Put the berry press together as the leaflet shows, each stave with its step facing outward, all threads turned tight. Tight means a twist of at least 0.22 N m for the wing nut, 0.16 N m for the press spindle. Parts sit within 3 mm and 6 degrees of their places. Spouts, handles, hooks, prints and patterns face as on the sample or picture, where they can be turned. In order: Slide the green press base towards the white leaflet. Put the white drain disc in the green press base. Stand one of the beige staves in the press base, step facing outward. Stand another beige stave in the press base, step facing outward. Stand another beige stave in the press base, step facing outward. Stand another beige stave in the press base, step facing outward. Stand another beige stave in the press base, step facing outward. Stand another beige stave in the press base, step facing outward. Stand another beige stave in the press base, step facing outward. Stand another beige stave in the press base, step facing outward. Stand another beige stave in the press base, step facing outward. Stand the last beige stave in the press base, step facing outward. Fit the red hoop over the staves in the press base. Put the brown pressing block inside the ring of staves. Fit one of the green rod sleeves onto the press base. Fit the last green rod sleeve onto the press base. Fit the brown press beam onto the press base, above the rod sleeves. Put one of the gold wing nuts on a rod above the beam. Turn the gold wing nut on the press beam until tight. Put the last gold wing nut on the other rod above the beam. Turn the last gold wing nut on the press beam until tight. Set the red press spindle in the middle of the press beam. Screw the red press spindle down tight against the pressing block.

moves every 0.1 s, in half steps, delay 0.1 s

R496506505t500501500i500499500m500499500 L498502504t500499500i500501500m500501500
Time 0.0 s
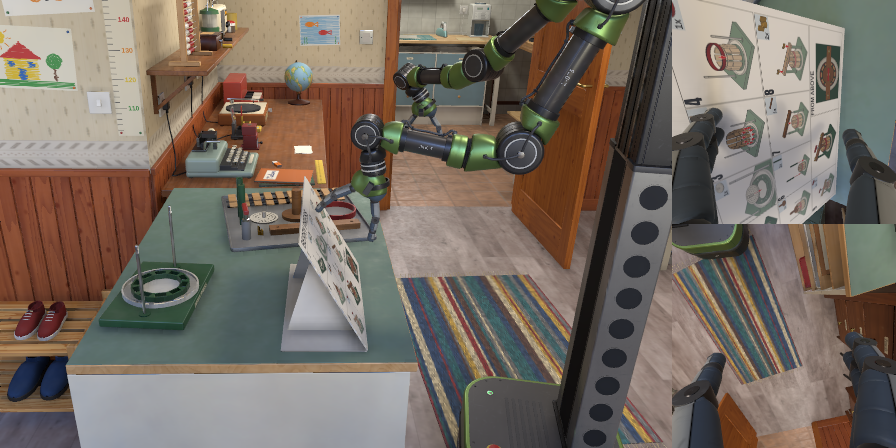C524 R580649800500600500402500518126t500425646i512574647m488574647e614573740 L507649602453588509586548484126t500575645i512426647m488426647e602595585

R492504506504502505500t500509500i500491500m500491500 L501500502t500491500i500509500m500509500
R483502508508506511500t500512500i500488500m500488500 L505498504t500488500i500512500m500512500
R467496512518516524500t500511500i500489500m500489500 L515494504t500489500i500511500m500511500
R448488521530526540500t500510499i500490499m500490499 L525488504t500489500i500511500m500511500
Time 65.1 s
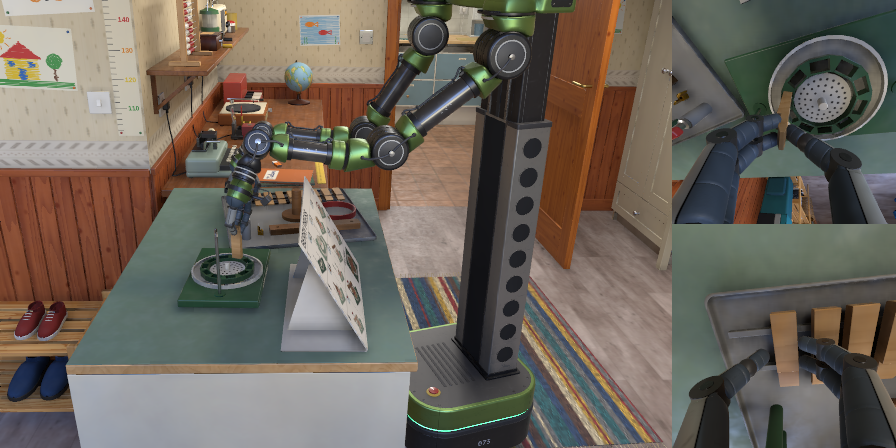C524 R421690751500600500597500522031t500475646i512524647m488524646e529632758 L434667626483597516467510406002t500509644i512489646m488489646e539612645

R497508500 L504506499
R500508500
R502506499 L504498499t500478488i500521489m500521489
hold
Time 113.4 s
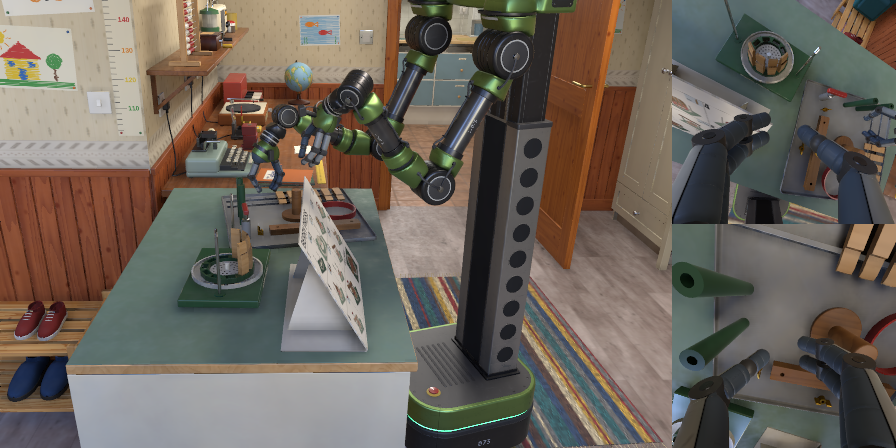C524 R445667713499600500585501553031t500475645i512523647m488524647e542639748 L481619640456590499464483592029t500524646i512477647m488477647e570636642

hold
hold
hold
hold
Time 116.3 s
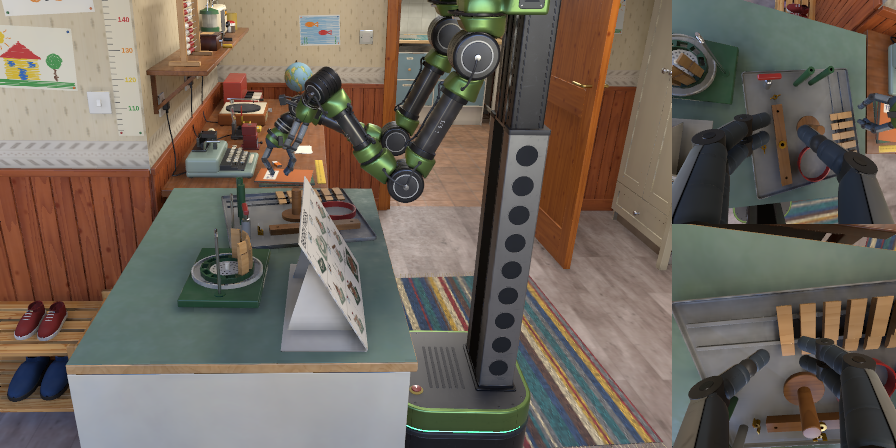C524 R452671758500600500597500523031t500475645i512523647m488524647e555639762 L467621680458589517499481598029t500524646i512477647m488477647e551638652

R503588498
R502568499
R503542500500500500500
R503522500
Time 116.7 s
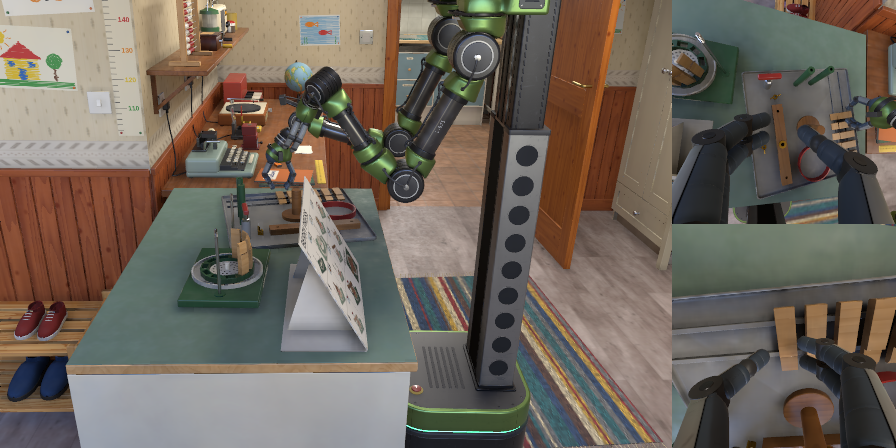C524 R452682758500600500597500523031t500475645i512523647m488524647e557639761 L467621680458589517499481598029t500524646i512477647m488477647e551638652

hold
hold
R502502503
hold
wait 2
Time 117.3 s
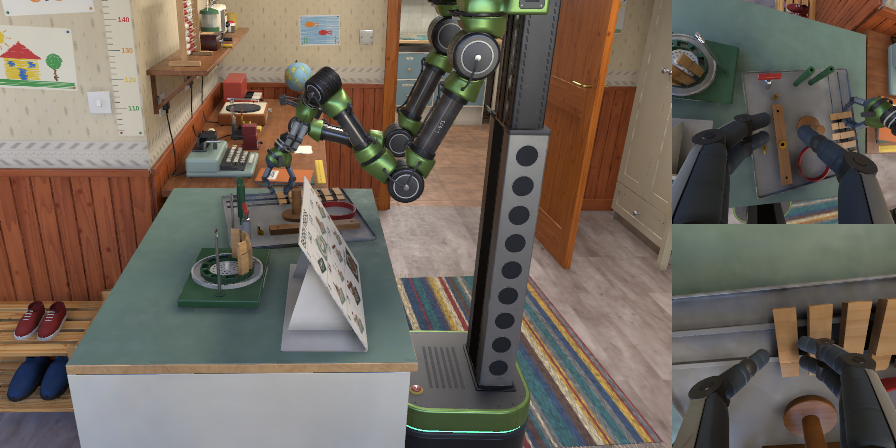C524 R452685758500600500597500523031t500475645i512523647m488524647e557640761 L467621680458589517499481598029t500524646i512477647m488477647e551638652

hold
R504502505 L502500506
hold
hold
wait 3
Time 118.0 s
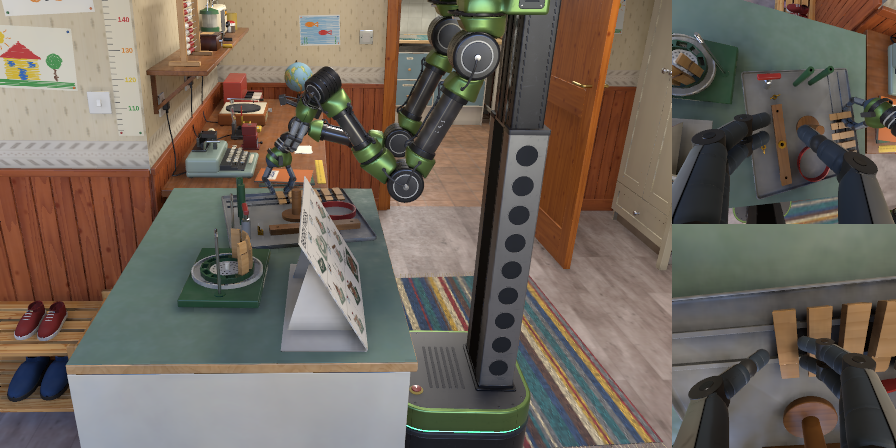C524 R452685758500600500597500523031t500475645i512523647m488524647e558640761 L467621680458589517499481598029t500524646i512477647m488477647e551638652

R503504500
R504506502500498500500
R502510503
R504512505
R502514503498498501500
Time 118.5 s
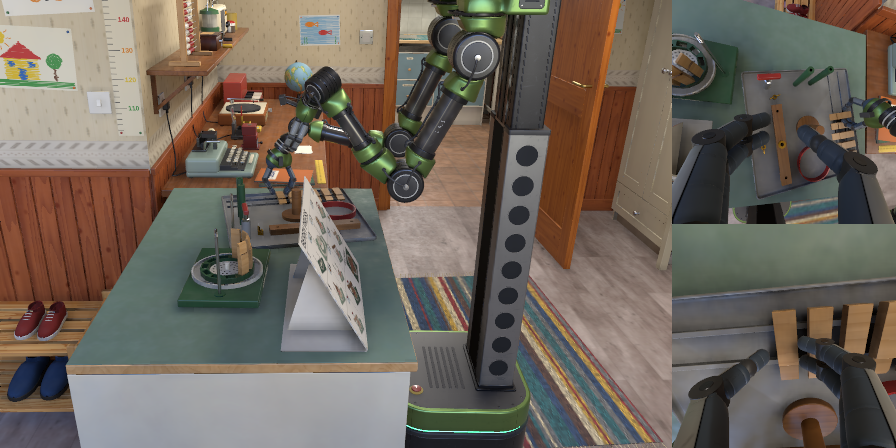C524 R452686758500600500597500524031t500475645i512523647m488524647e558640761 L467621680458589517499481598029t500524646i512477647m488477647e551638652

R502514503
R498512501
R496508501
R492504499
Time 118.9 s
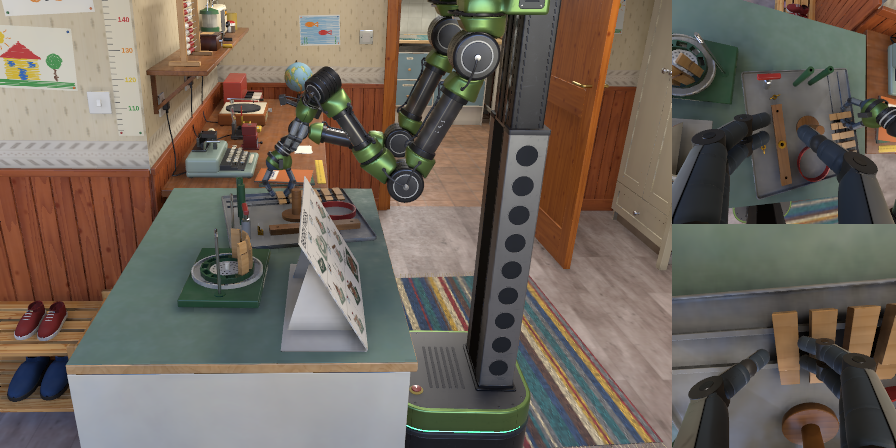C524 R451689758500600500597500524031t500475645i512523647m488524647e558640762 L467621680458589517499481598029t500524646i512477647m488477647e551638652

R492502499
R492502499
hold
R498504501
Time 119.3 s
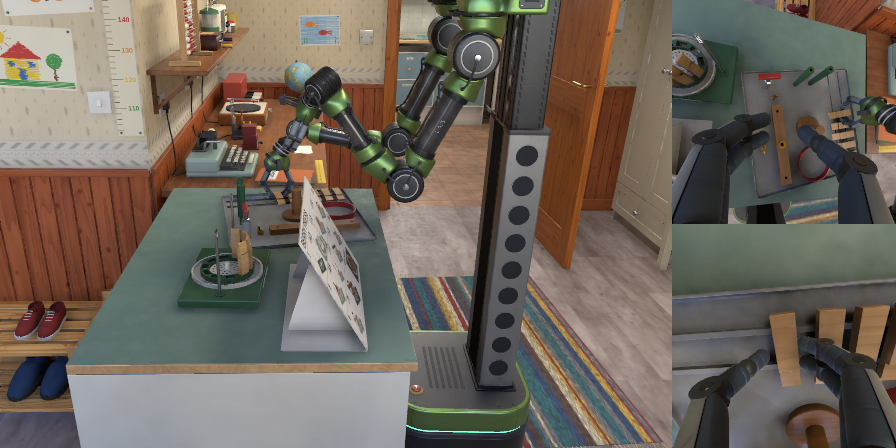C524 R450689758500600500597500524031t500475645i512523647m488524647e556639762 L467621680458589517499481598029t500524646i512477647m488477647e551638652

R504506502
R505508504
R505512504
R504512502
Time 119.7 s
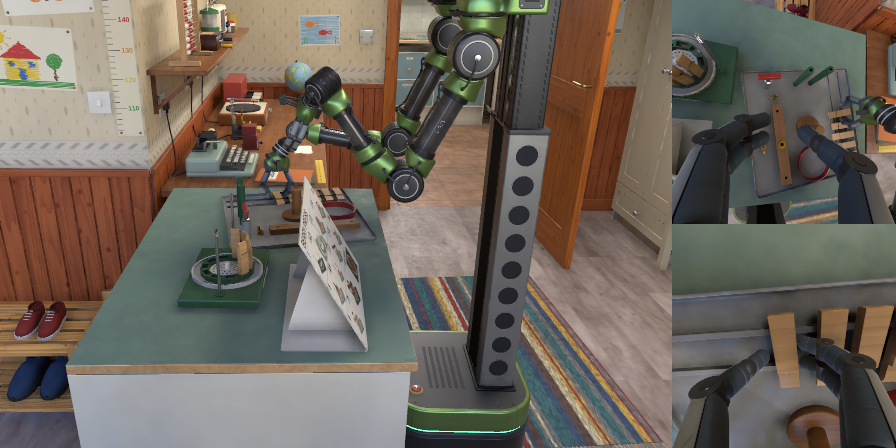C524 R450690758500600500597500524031t500475645i512523647m488524647e556639762 L467621680458589517499481598029t500524646i512477647m488477647e551638652

R504510502
hold
hold
hold
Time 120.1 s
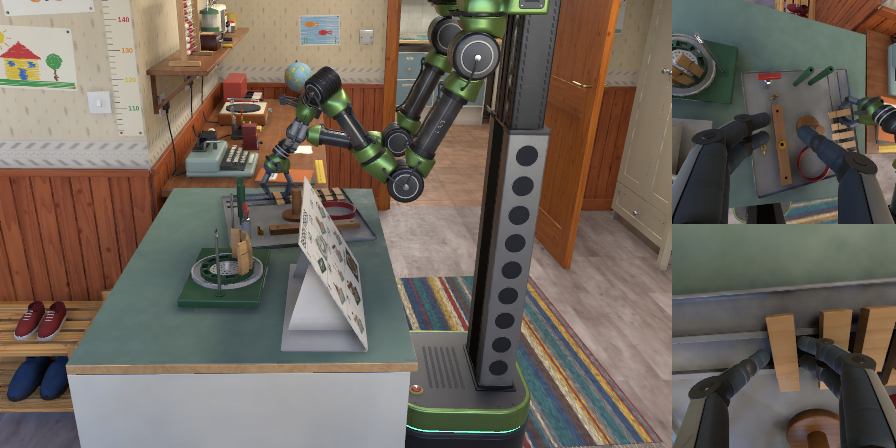C524 R450691758500600500597500524031t500475645i512523647m488524647e556639762 L467621680458589517499481598029t500524646i512477647m488477647e551638652

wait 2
R502502503t500504500i500495500m500496500
Ri500494500m500495500
Rt500504500i500494499m500495500
R502500503t500504500i500494499m500495500
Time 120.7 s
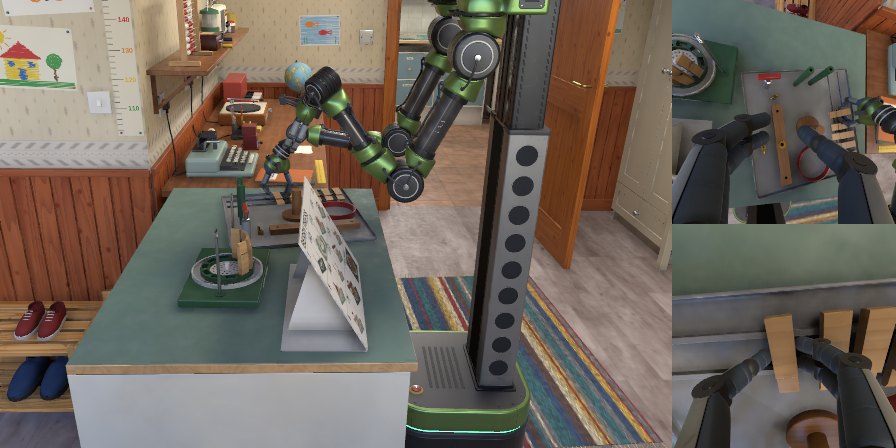C524 R450691758500600500597500524024t500478645i512519647m488520647e556639762 L467621680458589517499481598029t500524646i512477647m488477647e551638652

R501492502t500501500i500498500m500499500 L501506504
R503482498497500500500t500511496i500491497m500492497 L498514504
R502466486490498500500t500521490i500483493m500484493 L495526506
R503452470478498501500t500528486i500478490m500479491 L492538509
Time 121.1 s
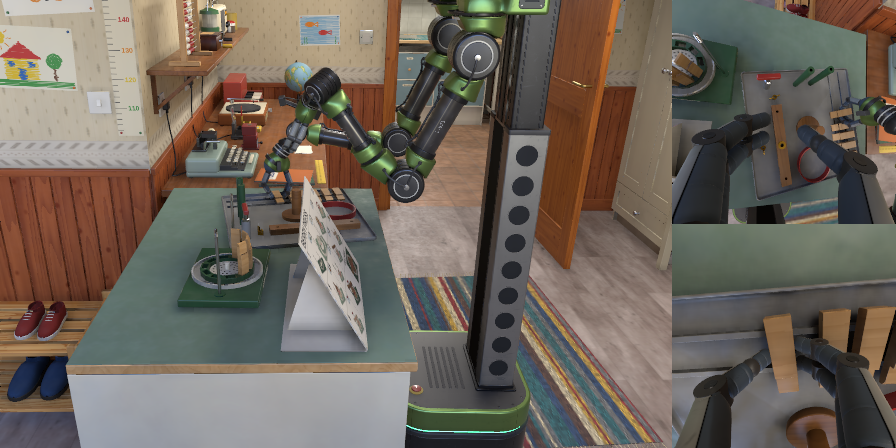C524 R450689757500600498597501525021t500480645i512518647m488519646e556639762 L466622680458589517499481598029t500524646i512477647m488477647e552638652

R502444443462496503500t500526487 L490548510
R503444418446494505500t500525488i500477490m500478491 L487552510
R503448398436492508500 L487554510
R503454388429492508500 L487556510
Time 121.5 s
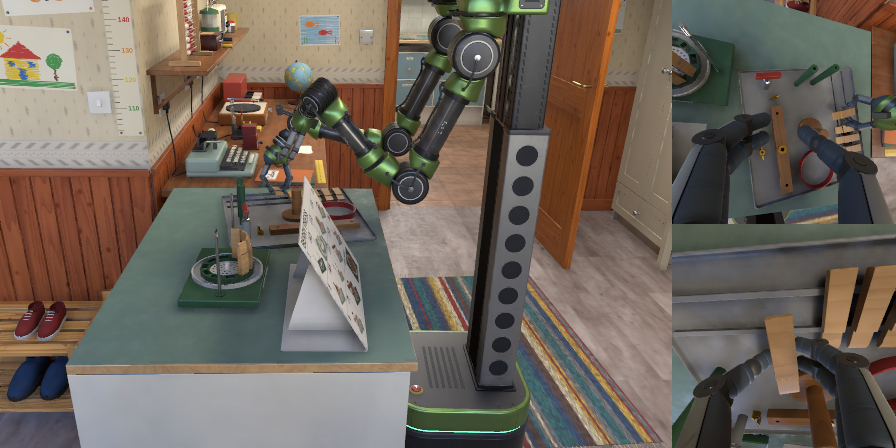C524 R450681747498598478596508526019t500481644i512518647m488519646e556639762 L464629681458589517499481598029t500524646i512477647m488477647e555640652

R503458380426492508500 L490556510500500500500
R503460378424492509500 L489556508
R503462378424492509500 L487556510
R503466378426494508500 L487554510
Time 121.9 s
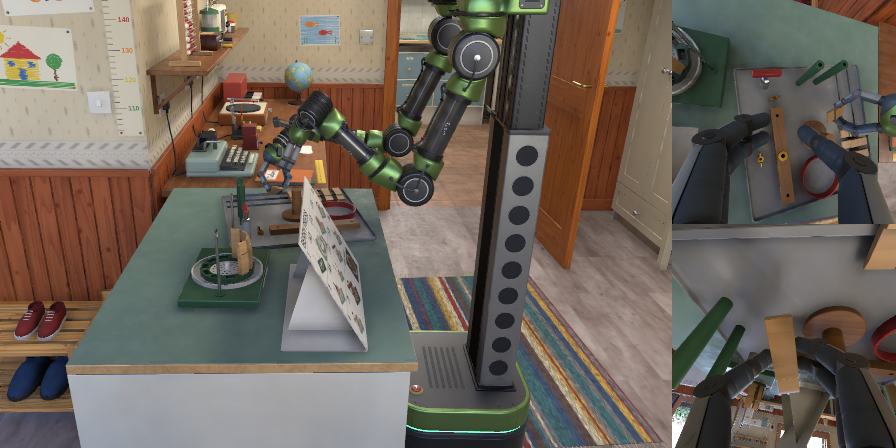C524 R450672724496578437594525524019t500481644i512518647m488519646e558640762 L462639683458589517499481598029t500524646i512477647m488477647e559641652

R503470378426494508500 L487550510
R503474380428494507500 L488544511
R503478390433494508500 L490536510
R502484403442494506500 L492530509
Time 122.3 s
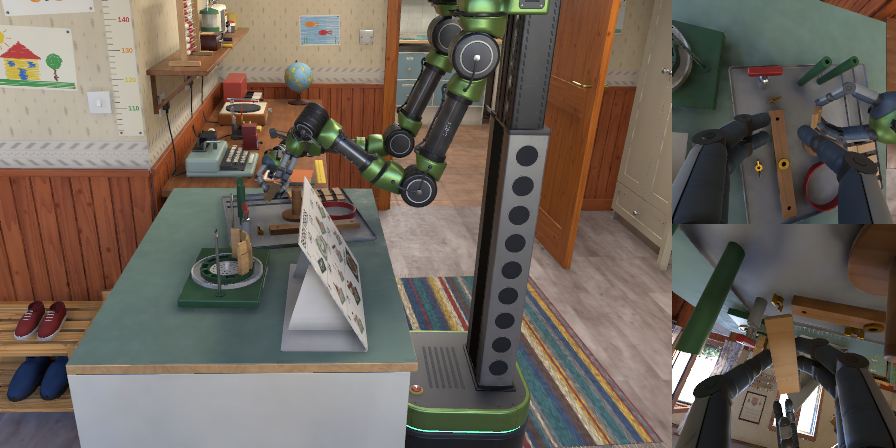C524 R450667703497547412592536516019t500481644i512518647m488519646e557639760 L459647684458589517499481598029t500524646i512477647m488477647e561642653

R503490428455496504500 L493520508
R501494452470498503500 L498514507
R504498475482500503500
R504498489491500502500
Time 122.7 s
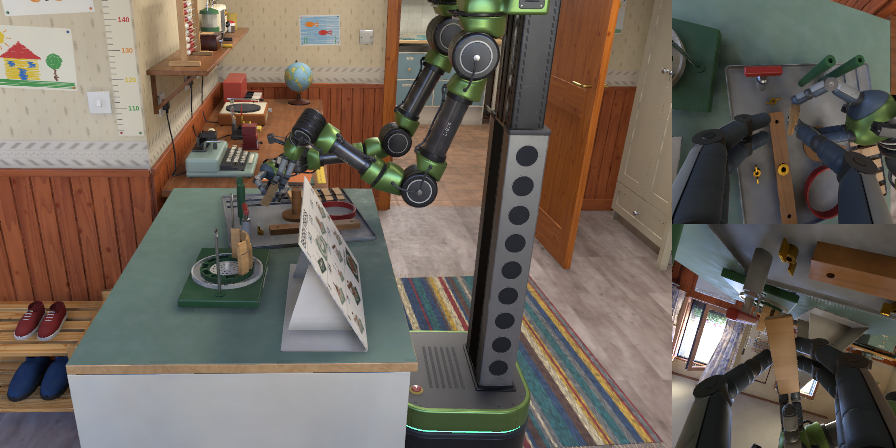C524 R450666693498528404591540510019t500481644i512518647m488519646e554638757 L458650685458589517499481598029t500524646i512477647m488477647e561642653

L502502503
R504498499
hold
hold
hold
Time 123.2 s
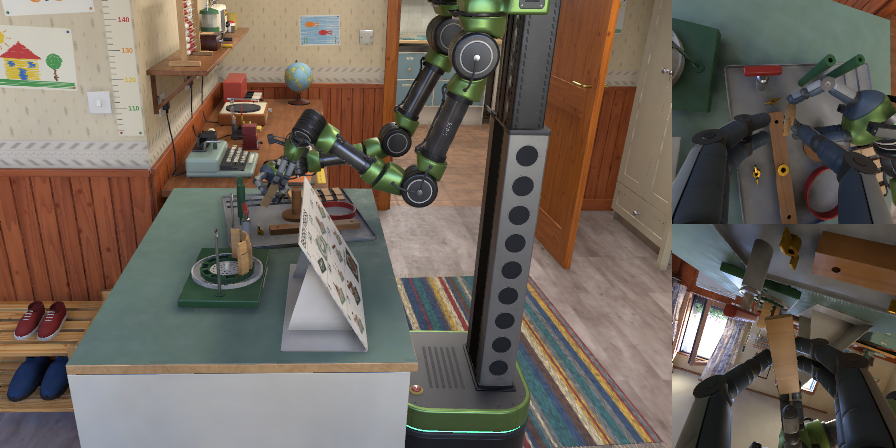C524 R450666692498526403591541509019t500481644i512518647m488519646e554638757 L458650685458589517499481598029t500524646i512477647m488477647e561642653

L501504504t500496500i500504500m500505500
L499510506498500501500t500495500i500505500
L496522511498502504500t500495500i500505500m500505500
L492530513496502505500t500495500i500505500m500505500
L492530513496502505500t500495500i500505500m500505500
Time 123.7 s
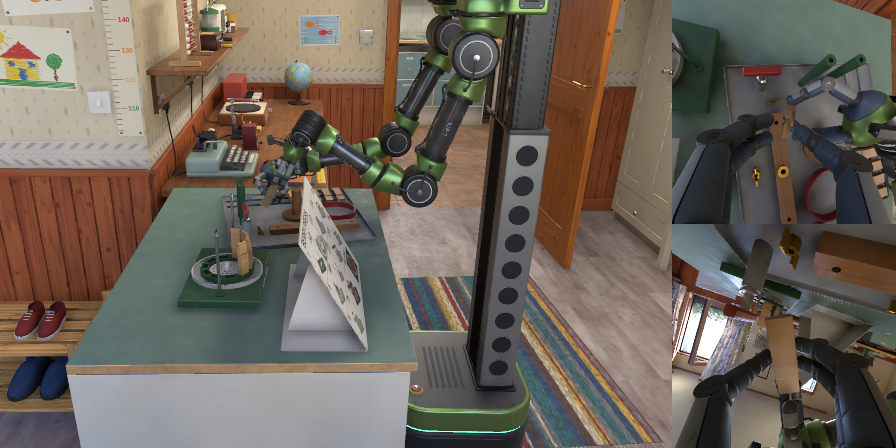C524 R450666692498526403591541509019t500481644i512518647m488519646e554638757 L457652686457589517500481598020t500519646i512482647m488482647e562642653

Rt500524489 L493522510496502505500t500495500i500505500m500505500
L498514507t500495500i500505500m500506500
Lt500495500i500505500m500506500
Lt500495500i500505500m500506500
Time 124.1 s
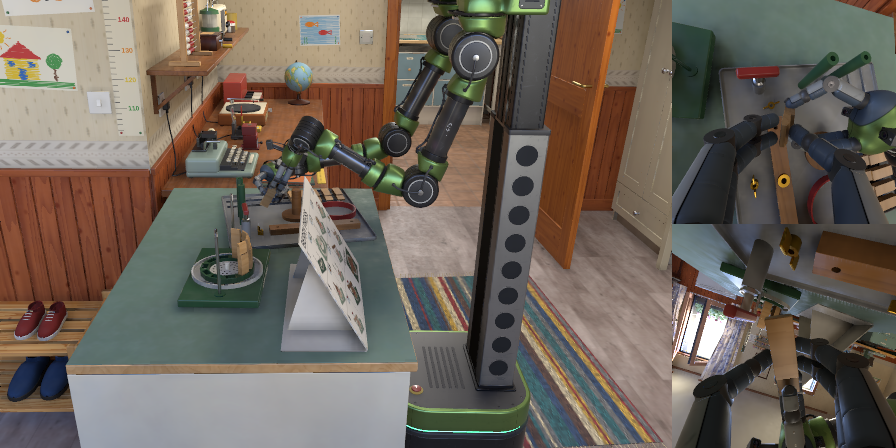C524 R450666692498526403591541509019t500481644i512518647m488519646e554638757 L456655687455588516501483599008t500513646i512488647m488488647e563642653

Lt500500499i500505500m500501500
Lt500494497i500504498m500505497
Lt500483491i500512494m500513493
Lt500474485i500518490m500520490
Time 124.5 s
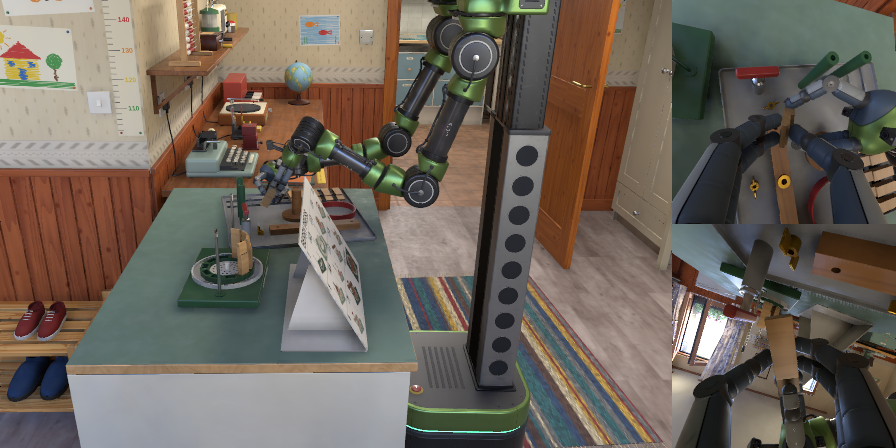C524 R450666692498526404591541509019t500481644i512518647m488519646e554638757 L456655687455588516501483599006t500513646i512490647m488490647e563642653

Lt500472484i500520489m500521489
Lt500474485i500520490
hold
Rt500512496i500488496m500488496
Rt500501500i500499500m500499500 L502498503
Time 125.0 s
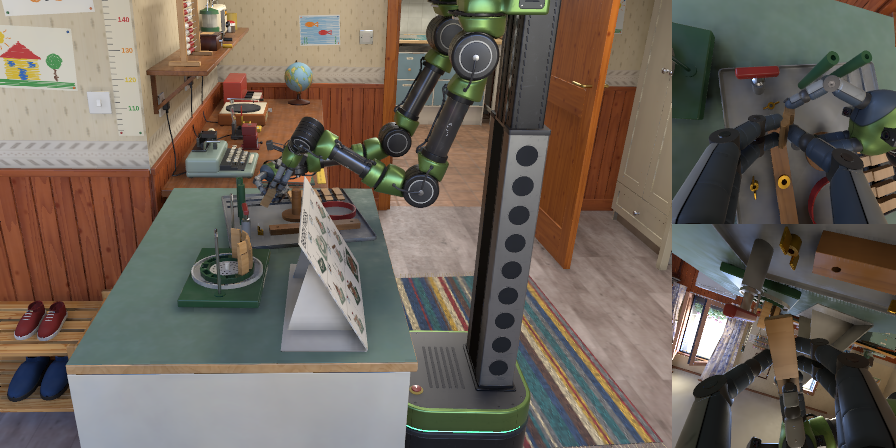C524 R450665692498526404591541509020t500481644i512518647m488519646e554638757 L456656687455588516501483599002t500510644i512491646m488490646e563642653

R502498503t500499500i500501500m500501500
Rt500498500i500503500m500503500
R504498505t500498500m500503500 L503498498
R504498509i500502500 L506496491500498500500
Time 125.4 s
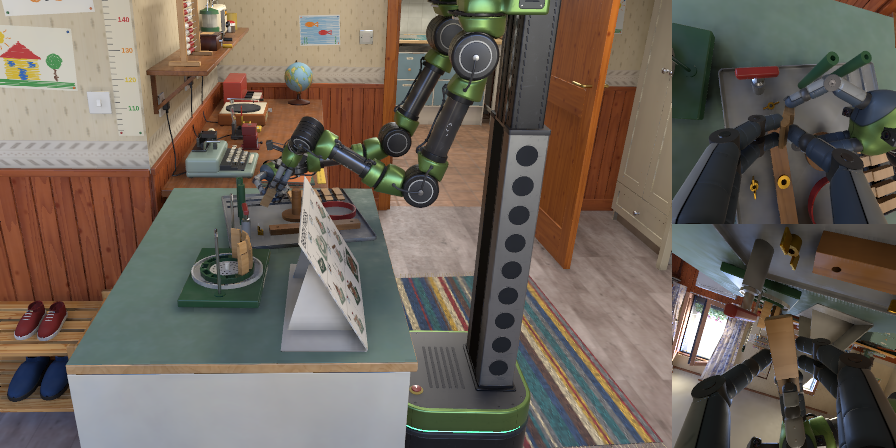C524 R450665692498526403591541509026t500478645i512521647m488522647e554638757 L456655687455588516501483599002t500510644i512491646m488490646e562642653

R504496522 L507492470500494497500
R505492536504500499500 L511486444500486493500
R506488551512502499500i500503500 L508476417499476486500
R507486562523502498500t500499501m500501500 L503468398499464478500
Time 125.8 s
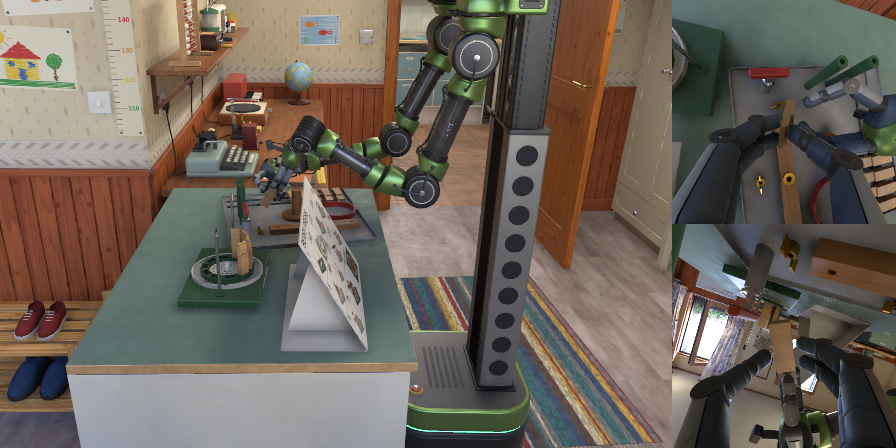C524 R450665696498527404591540509027t500478645i512522647m488523647e554638758 L456654681456589514497483598002t500510644i512491646m488490646e563642652

R510488573533504498500t500498501 L492458386500458473500
R511492582542504496500 L481454384498452471500
R513496590546506495500 L468450384498452471500
R516502595550506493500t500499500 L456450388498450471500
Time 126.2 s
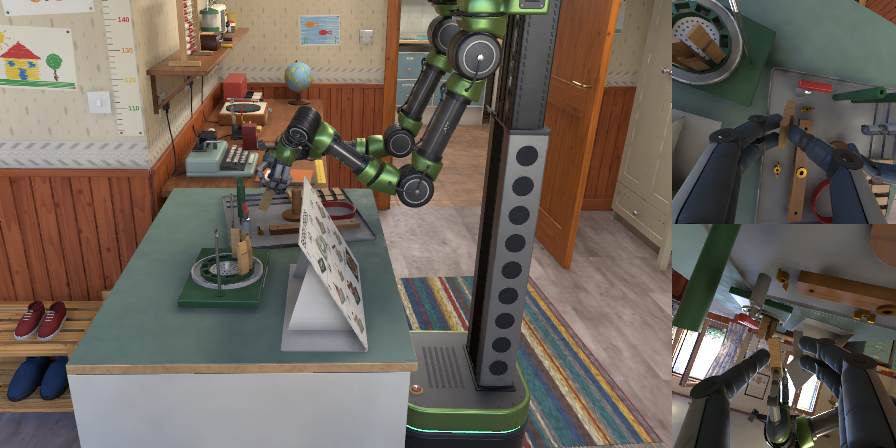C524 R451663708496545411592537515031t500476645i512524647m488524647e558640761 L455647662468594505472485595002t500510644i512491646m488490646e557640649

R519508598552506493500 L444448392498450471500
R519512598555506494500t500499500 L433450398498450471500
R522518599555506494500 L424456402498450471500
R523524598555506494500 L413464408498452471500
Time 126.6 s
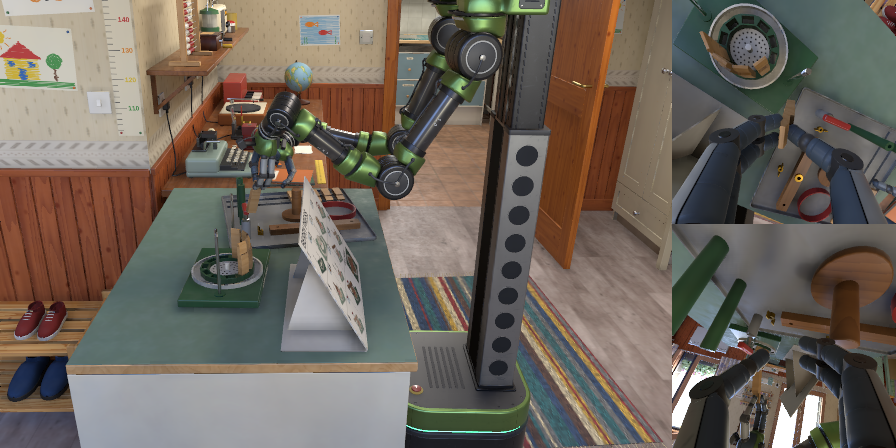C524 R454666726495572431594527522032t500475646i512524647m488524647e561641763 L444639642486599498441494581002t500510644i512491646m488490646e537630642

R523528598557506492500 L407478412498454471500
R524532595558506494500 L402496419498456474500
R524534592558504494500 L406524428497464480500
R526538591558504494500 L416554441498476487500
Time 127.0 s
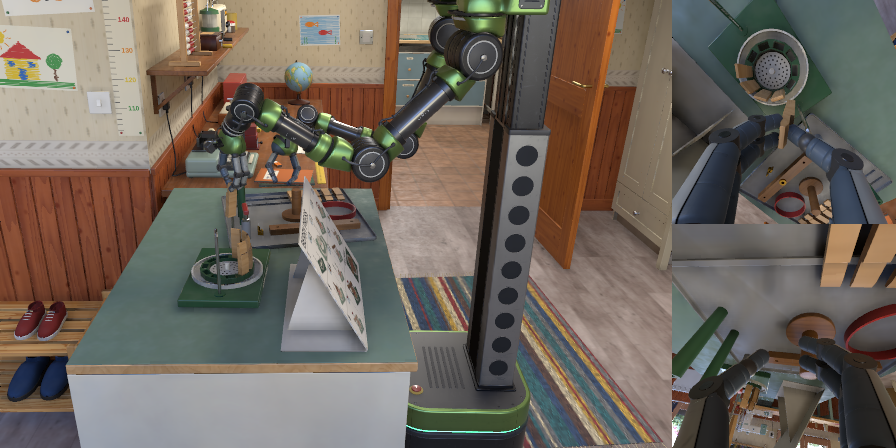C524 R457670740496588453595517525032t500475646i512524647m488524647e563641764 L430637629502600496425504565002t500510644i512491646m488490646e524618637

R526544588555506494500 L436580458498486494500
R525548584555506494500 L455600474
R522552573551506494500 L475606486
R519554558542504496500 L491600494t500475486i500521489m500522489
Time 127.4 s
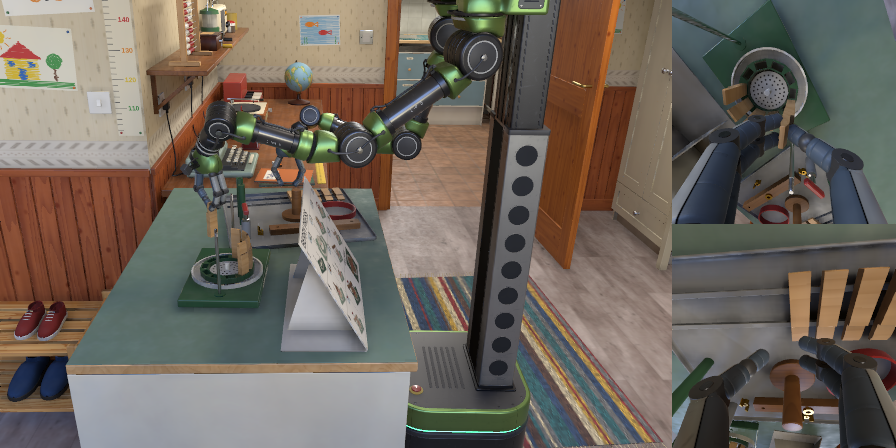C524 R461678756499599487597505526032t500475646i512524647m488524647e566642763 L418651622507600496419508558002t500510644i512491646m488490646e515606633

R514550539529502496500 L500580500
R510538523516502498500 L504554502
R504522509 L505532504
R504512505503500500500
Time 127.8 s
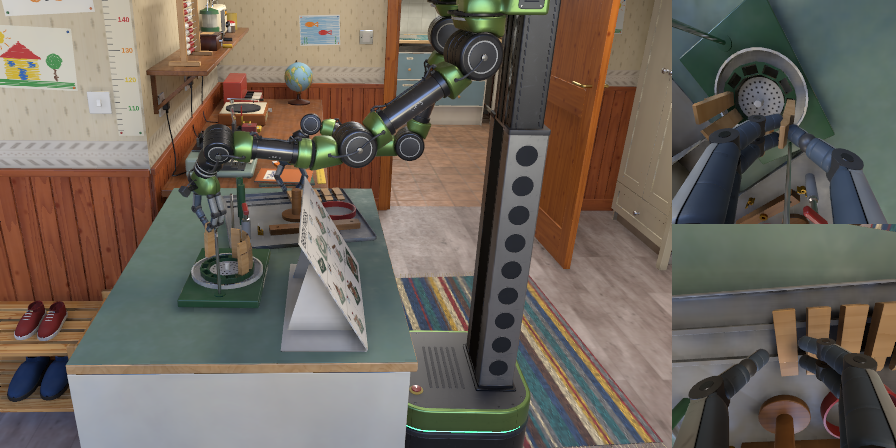C524 R462685761500600499597500525032t500475646i512524647m488524647e567643762 L417662621507600496419508559002t500510644i512491646m488490646e515607633

hold
hold
R501502502
hold
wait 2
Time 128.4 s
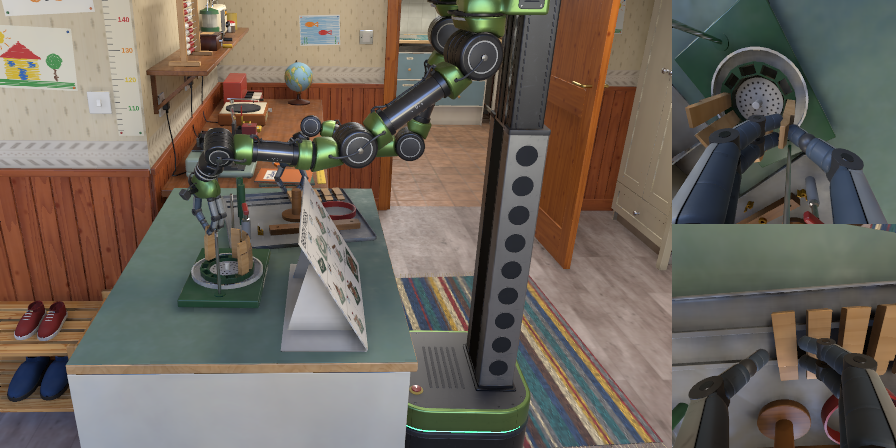C524 R462686761500600500597500525032t500475646i512524647m488524647e567643762 L417663621506600495419508559002t500510644i512491646m488490646e516607633

hold
R503502500 L508498504
R503506500 L508500504
R503510500 L508500504499500498500
R503512500 L506500505
R501514502 L506500505498498497500
R500514500
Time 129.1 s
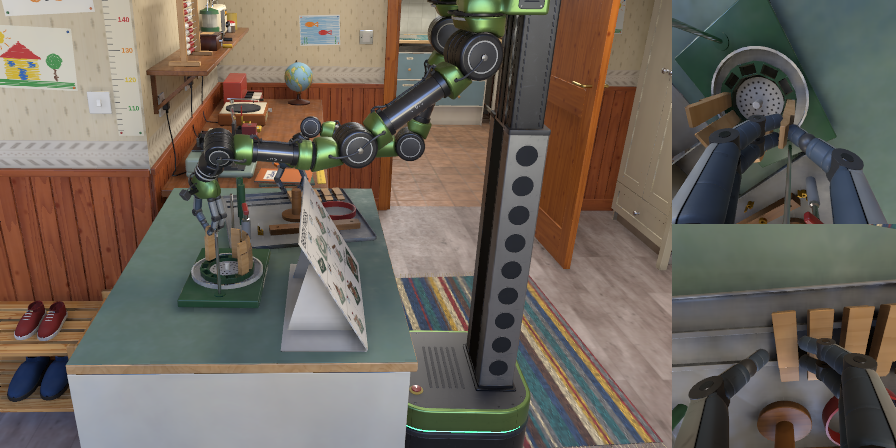C524 R462687761500600500597500525032t500475646i512524647m488524647e568643762 L418663621507600495419508559002t500510644i512491646m488490646e516607634

R497510500 L508502504
R494506499 L508502504
R492502499 L508504504500500500500
R489502498 L508504504
